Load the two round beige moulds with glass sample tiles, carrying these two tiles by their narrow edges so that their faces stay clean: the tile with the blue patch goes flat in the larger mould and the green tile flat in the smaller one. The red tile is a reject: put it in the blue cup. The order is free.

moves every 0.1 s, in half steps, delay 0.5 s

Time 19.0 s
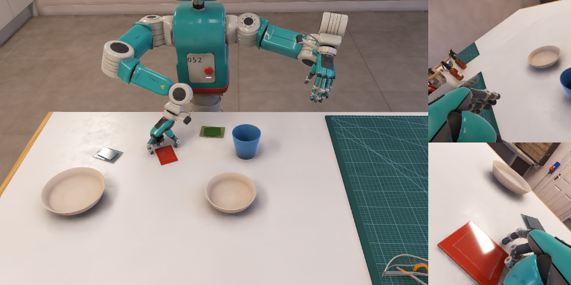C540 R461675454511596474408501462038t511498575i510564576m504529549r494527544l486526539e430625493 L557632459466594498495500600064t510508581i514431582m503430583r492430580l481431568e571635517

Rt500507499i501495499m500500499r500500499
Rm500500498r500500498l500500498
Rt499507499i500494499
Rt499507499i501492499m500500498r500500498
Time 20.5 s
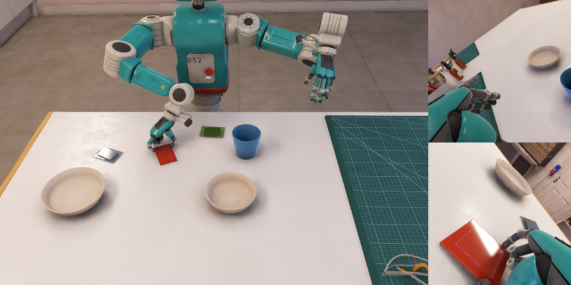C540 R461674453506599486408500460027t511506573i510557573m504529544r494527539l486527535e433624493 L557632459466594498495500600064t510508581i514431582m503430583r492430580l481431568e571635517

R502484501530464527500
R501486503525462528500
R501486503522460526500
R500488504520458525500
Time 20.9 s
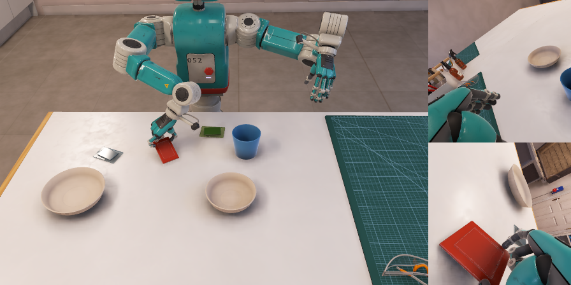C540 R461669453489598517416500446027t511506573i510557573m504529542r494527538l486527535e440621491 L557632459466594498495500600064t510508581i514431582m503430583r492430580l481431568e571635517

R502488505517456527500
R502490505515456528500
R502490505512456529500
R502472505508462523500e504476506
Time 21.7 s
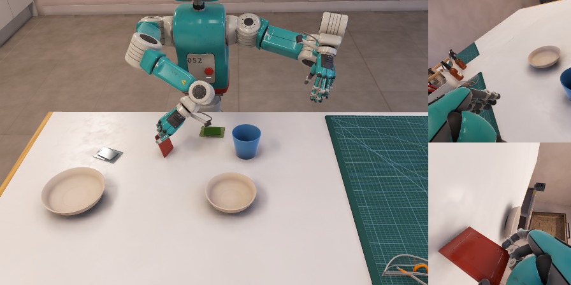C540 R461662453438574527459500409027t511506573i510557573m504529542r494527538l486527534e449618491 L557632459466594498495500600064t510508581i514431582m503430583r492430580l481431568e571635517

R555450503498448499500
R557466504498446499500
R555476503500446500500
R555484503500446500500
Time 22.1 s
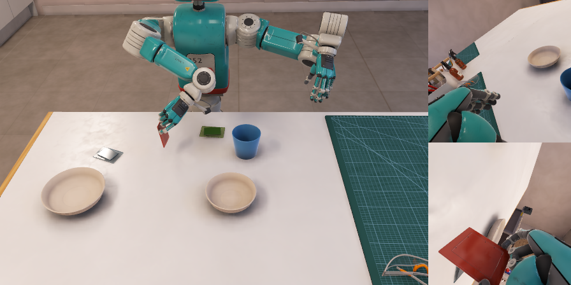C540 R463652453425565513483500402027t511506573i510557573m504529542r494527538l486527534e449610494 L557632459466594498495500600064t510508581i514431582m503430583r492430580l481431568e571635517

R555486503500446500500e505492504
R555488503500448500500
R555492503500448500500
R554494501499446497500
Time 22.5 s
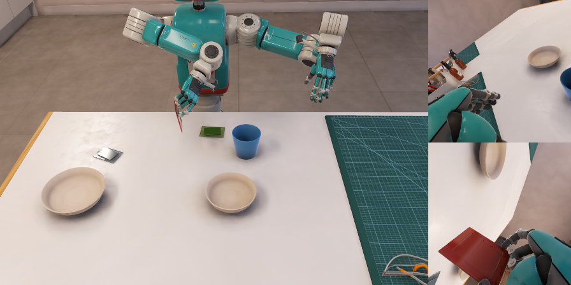C540 R475640453425565485519500402027t511506573i510557573m504529541r494527538l486527534e449603497 L557632459466594498495500600064t510508581i514431582m503430583r492430580l481431568e571635517

R554494501499446497500
R554498501500446500500
R554500501500446500500
R554500501500446500500e503514493
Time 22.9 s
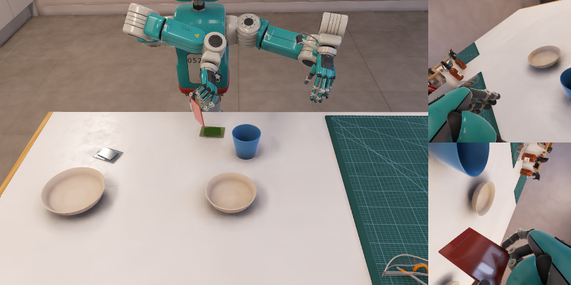C540 R487637452436564457556500417027t511506573i510557573m504529541r494527538l486527534e450601498 L557632459466594498495500600064t510508581i514431582m503430583r492430580l481431568e571635517

R552502500498446499500e508514492
R549508501498448499500
R545516501500454500500t501512497m500501500r500501499l500501499
R532514500501468498500
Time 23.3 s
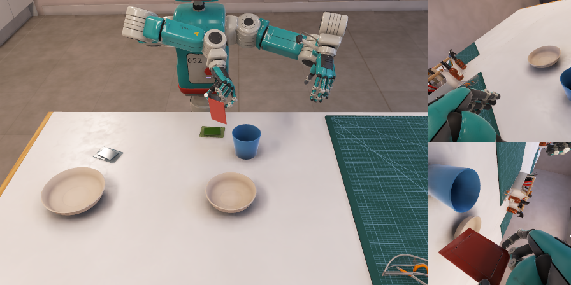C540 R500636451458564436584500445027t511506573i510557573m504529541r494527538l486527534e448602497 L557632459466594498495500600064t510508581i514431582m503430583r492430580l481431568e571635517

R513506501501484498500
hold
hold
hold
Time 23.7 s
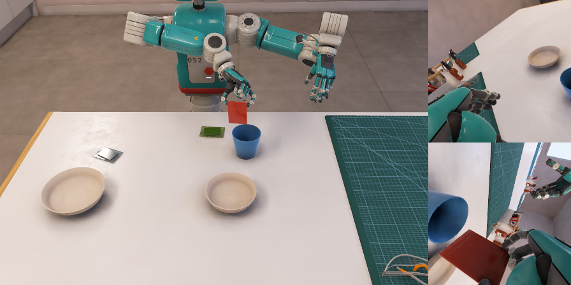C540 R513637450486564424598500482027t511506573i510557573m504529541r494527538l486527534e449605495 L557632459466594498495500600064t510508581i514431582m503430583r492430580l481431568e571635517

hold
R498524506
R498552506
R496568505499500502500t498511497
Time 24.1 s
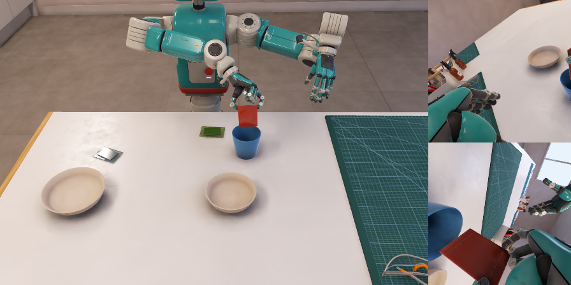C540 R517639450498564423600499497027t512506573i510557573m504530541r494528537l486528533e450608494 L557632459466594498495500600064t510508581i514431582m503430583r492430580l481431568e571635517

R496570505
R498556506
R498540506
R498520504
R497506503
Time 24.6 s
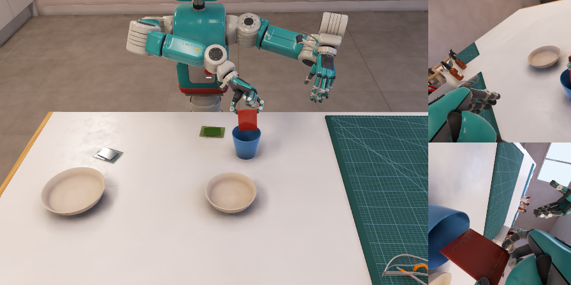C540 R517645450498564423600499497027t512506573i510557573m504530541r494528537l486528533e450611493 L557632459466594498495500600064t510508581i514431582m503430583r492430580l481431568e571635517

hold
hold
Rt499509498i501490499
Rt499503500i500496500
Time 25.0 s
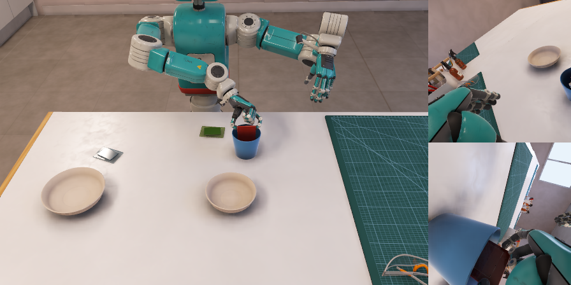C540 R517657450498564423600500497027t511506573i510557573m504530541r494528537l486528533e450619491 L557632459466594498495500600064t510508581i514431582m503430583r492430580l481431568e571635517

Rt500499500i500501500
Rt500497500i500503500
hold
Rt500497500i500501500m500499502r500499501l500499501
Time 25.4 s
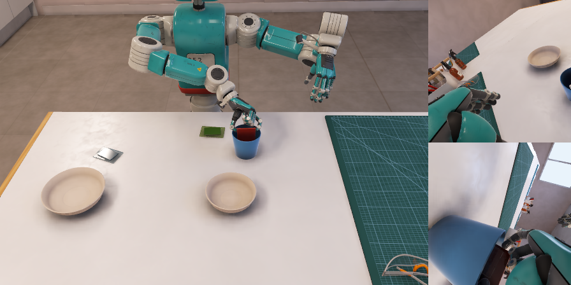C540 R517658450497564423600500497027t511506573i510557573m504530541r494528537l486528533e450620491 L557632459466594498495500600064t510508581i514431582m503430583r492430580l481431568e571635517

R494496504502504501500t500498499m500499505r500499503l500499502
R473484502509516499500t499499499m500499505r500498503l500499504
R450470501519530497500m500500504r500499504e478468506
R431474500524542495500m500500503r500500504l500500503e469470507
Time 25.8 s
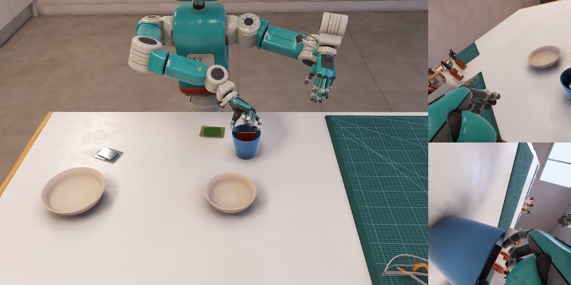C540 R517658450497564423600500497030t511505573i510559573m504530541r494528537l486528533e450620491 L557632459466594498495500600064t510508581i514431582m503430583r492430580l481431568e571635517

R422484500526548494500l501499502e467480506
R418490501528550490500e460486507
R416494500527552487500
R414496499526552485500
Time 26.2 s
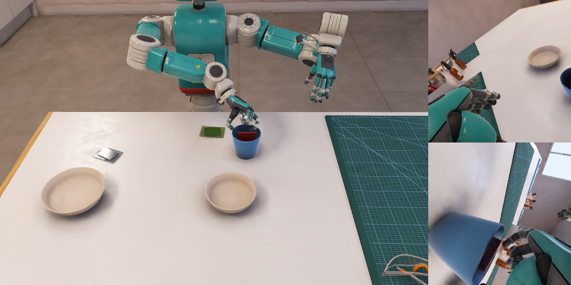C540 R513656450492568427599500489031t510503572i510559573m504529546r494527540l485526536e449619491 L557632459466594498495500600064t510508581i514431582m503430583r492430580l481431568e571635517

R414498499525550482500
R414500499523550481500
R414502499521552481500
R414502499518552477500
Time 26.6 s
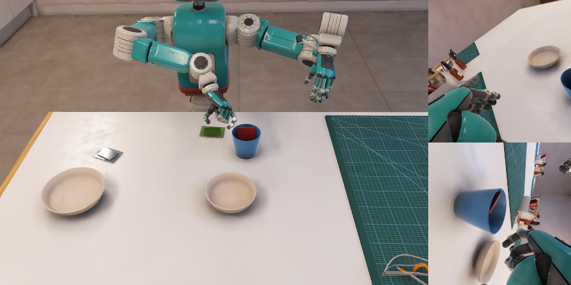C540 R497653450474581448589500455031t510503572i510559573m504529549r494527543l486526539e441613493 L557632459466594498495500600064t510508581i514431582m503430583r492430580l481431568e571635517

R414504499517550475500e450510523
R413506501513550473500e450508527
R411508500511550474500
R411508500507550473500
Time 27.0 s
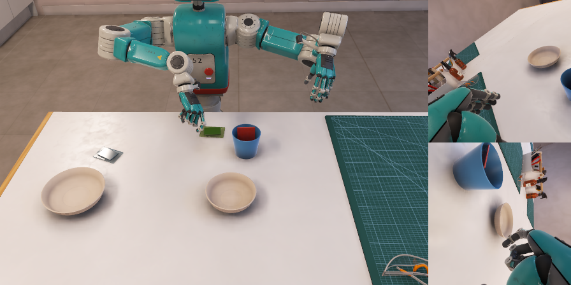C540 R478653450471592474567500425031t510503572i510559573m504529549r494527543l486525539e430613496 L557632459466594498495500600064t510508581i514431582m503430583r492430580l481431568e571635517

R411510500505552472500
R412514503503552471500
R412518505500550470500
R412522505497550471500
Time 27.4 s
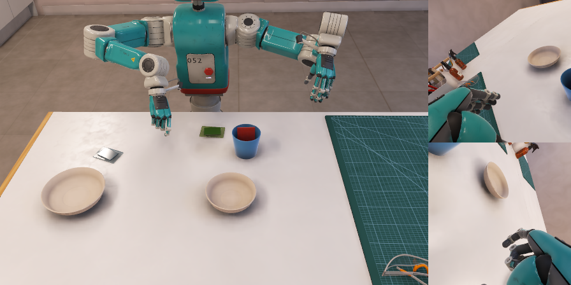C540 R461655450484598494534500406031t510503572i510559573m504529549r494527543l486525539e418615501 L557632459466594498495500600064t510508581i514431582m503430583r492430580l481431568e571635517

R414528504494550472500t500497502i500505503
R425542504493544475500t502494504i500506504
R440550504492534482500
R466534503496520490500t500497502i500501501
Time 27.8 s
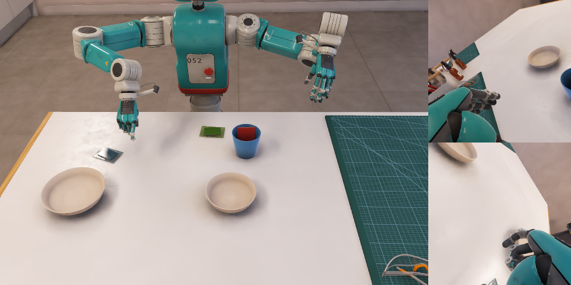C540 R442657450504600500497500400031t510503572i510559573m504529549r494527543l486525539e407620509 L557632459466594498495500600064t510508581i514431582m503430583r492430580l481431568e571635517

R488512504e502500496
hold
hold
hold
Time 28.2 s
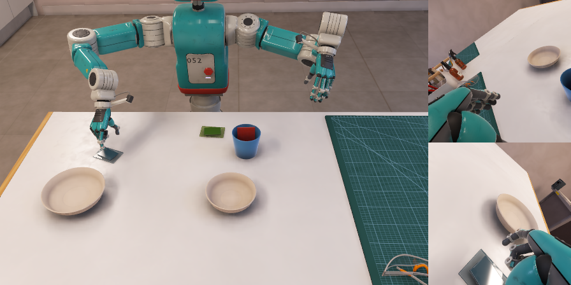C540 R426665450523597491464500407038t511499575i510565577m504529549r494527543l486525539e400625518 L557632459466594498495500600064t510508581i514431582m503430583r492430580l481431568e571635517

R501498503 L499504502
Re502506494 L499510502e495516491
Re502514496 L498518504e496526490
R499496502e500520496 L498526504e496532490
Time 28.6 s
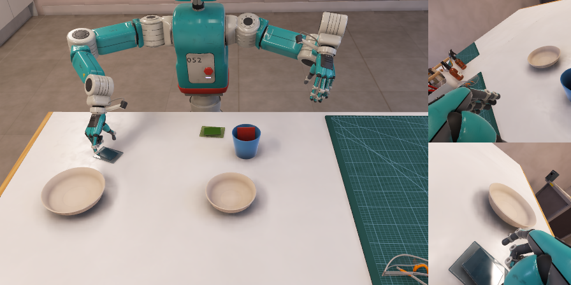C540 R423668450525596489458500409040t510497576i510565577m504529549r494527543l486525539e399627520 L557632459466594498495500600064t510508581i514431582m503430583r492430580l481431568e571635517

Re500522496 L499530502e497534492
Re500522496 L499536502e500536496
Re500526496 L498538504e500540494
Re500532494 L500538504e499544491
Re501534492 L500538504e498546488
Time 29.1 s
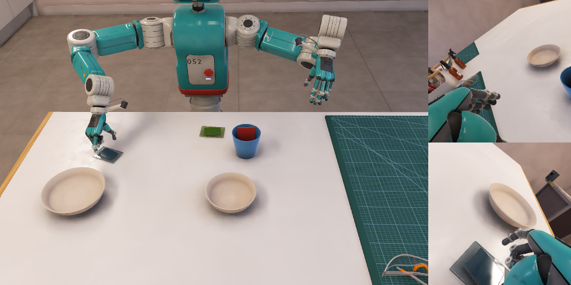C540 R423668450525596489458500409040t510497576i510565577m504529549r494527543l486525539e399628520 L557634459466594498495500600064t510508581i514431582m503430583r492430580l481431568e571637516

R501498503e501532492 L498536504e497542490
R501500503e501526492 L498532504e497536490
Re503520493 L500526504e499530493
Re503516493 L501520503e499522493
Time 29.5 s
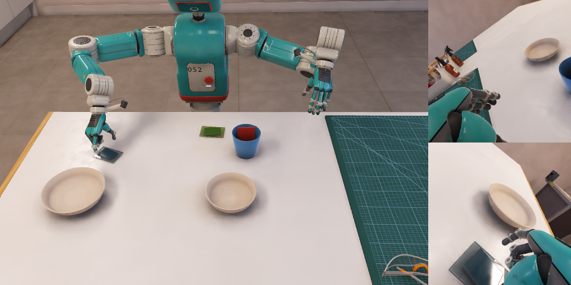C540 R423668450525596489458500409040t510497576i510565577m504529549r494527543l486525539e398633520 L557642459466594498495500600064t510508581i514431582m503430583r492430580l481431568e571645516

R499500502 L499512502e498516495
hold
hold
hold
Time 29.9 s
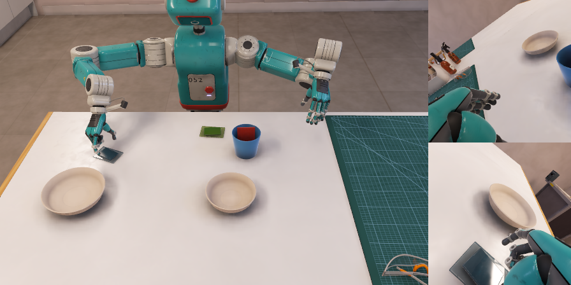C540 R423668450525596489459500409040t510497576i510565577m504529549r494527543l486525539e398640520 L557650459466594498495500600064t510508581i514431582m503430583r492430580l481431568e571654515

R502520501
R505538498500498500500
R503536499
R502524501
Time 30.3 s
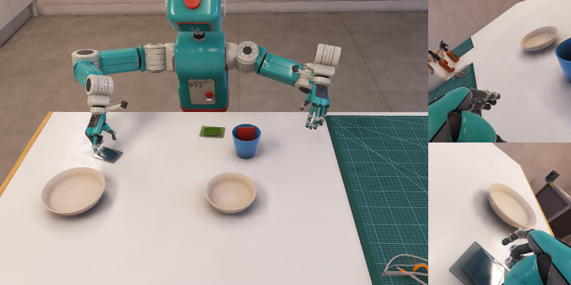C540 R423668450525596489458500409040t510497576i510565577m504529549r494527543l486525539e398642519 L557653459466594498495500600064t510508581i514431582m503430583r492430580l481431568e572657515

R499516502
R499512502 L500500504
Rt499500500
R499510502t499505497i500495496
